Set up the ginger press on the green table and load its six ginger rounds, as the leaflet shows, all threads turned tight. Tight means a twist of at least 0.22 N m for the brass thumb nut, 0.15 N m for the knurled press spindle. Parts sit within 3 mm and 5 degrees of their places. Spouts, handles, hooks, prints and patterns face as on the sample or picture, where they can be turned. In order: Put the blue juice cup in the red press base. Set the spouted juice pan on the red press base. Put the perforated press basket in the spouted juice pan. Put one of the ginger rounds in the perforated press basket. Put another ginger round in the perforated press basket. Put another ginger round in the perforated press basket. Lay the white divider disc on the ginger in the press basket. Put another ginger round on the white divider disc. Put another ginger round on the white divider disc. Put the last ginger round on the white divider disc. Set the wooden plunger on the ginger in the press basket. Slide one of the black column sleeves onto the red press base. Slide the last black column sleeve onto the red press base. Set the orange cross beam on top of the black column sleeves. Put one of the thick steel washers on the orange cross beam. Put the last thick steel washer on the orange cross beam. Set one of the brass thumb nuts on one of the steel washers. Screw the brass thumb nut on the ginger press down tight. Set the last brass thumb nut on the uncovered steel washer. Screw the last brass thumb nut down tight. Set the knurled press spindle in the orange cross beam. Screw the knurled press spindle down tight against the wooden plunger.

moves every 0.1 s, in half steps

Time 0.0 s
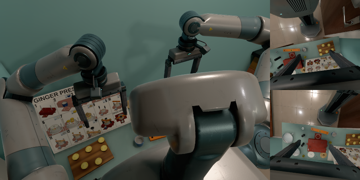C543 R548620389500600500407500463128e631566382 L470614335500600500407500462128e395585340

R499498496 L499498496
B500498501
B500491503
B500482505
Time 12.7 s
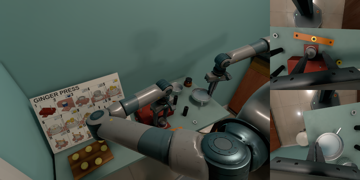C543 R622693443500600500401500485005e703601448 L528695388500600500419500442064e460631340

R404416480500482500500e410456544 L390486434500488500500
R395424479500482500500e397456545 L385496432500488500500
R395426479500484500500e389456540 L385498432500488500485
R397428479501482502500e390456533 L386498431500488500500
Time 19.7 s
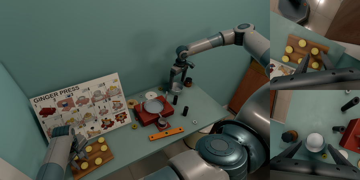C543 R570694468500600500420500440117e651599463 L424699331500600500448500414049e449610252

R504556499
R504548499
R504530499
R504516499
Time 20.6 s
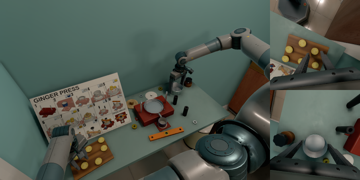C543 R570704467500600500420500440117e650605463 L424700331500600500448500414049e449610252

hold
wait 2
R502498499501500502497
R502484499
R502458499
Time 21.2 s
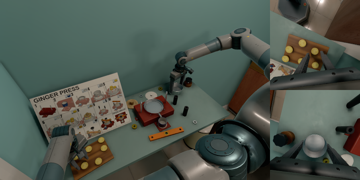C543 R570703467500600500420500440099e650604463 L424700331500600500448500414049e449610252

R502426499
R500398496
R496384489e497438499
R484378476e490436497
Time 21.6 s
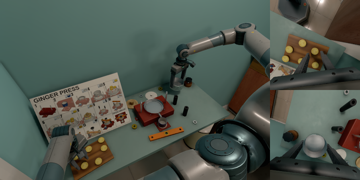C543 R570688467499600501420500440099e652596463 L424699331500600500448500414049e449609252

R470386462e473438496
R455400447e455448494
R442414435e439452492
R433426423e425456489
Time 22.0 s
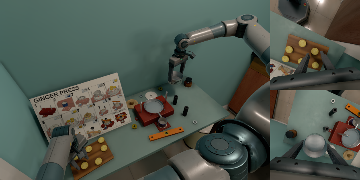C543 R562669459500600501420500440099e646585462 L424700331500600500448500414049e449609252

R429436419e419462487
R427440415e413466483
R427446415498500501500e412466479
R424452412
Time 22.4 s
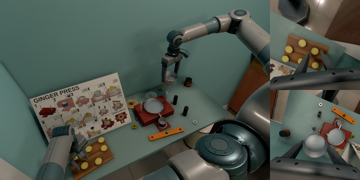C543 R548658444500600500420500440099e631578459 L424700331500600500448500414049e449609252

R422464413
R421480409
R424508412
R431538418
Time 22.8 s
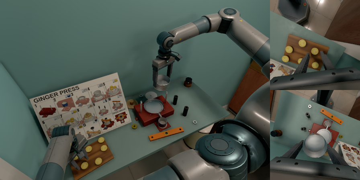C543 R533654428500600500420500440099e614575454 L424700331500600500448500414049e449609252

R443568432e418536472
R459588452
R477596468
R490590485
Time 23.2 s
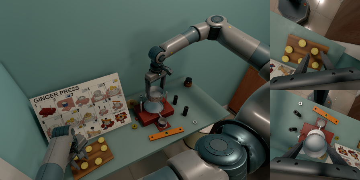C543 R524669418500600500420500440099e601583450 L424700331500600500448500414049e449609252

R500576494
R503558497
R504540499
R502520499
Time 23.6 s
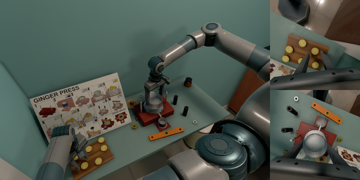C543 R523681417500600500420500440099e599591450 L424699331500600500448500414049e449609252

R504508499
hold
hold
hold
R503506501 L504512499
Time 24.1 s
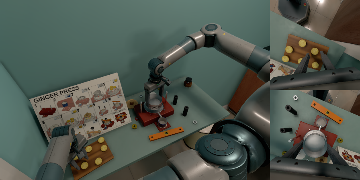C543 R523683417500600500420500440099e599592450 L424700331500600500448500414049e449609252

R503514501 L504528499
R503528501 L503536497
R503536501 L504530499
R504528499 L504518499
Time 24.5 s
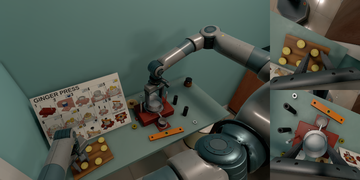C543 R523687418500600500420500440099e598595450 L424705331500600500448500414049e449611253

R506514498 L504510499
R504502499
hold
hold
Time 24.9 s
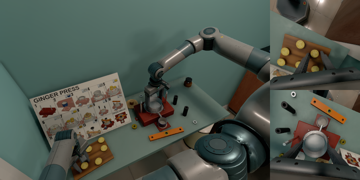C543 R523690417500600500420500440099e598596450 L425707331500600500448500414049e449611253

L502498499500500500486
hold
hold
L504496500500500500497
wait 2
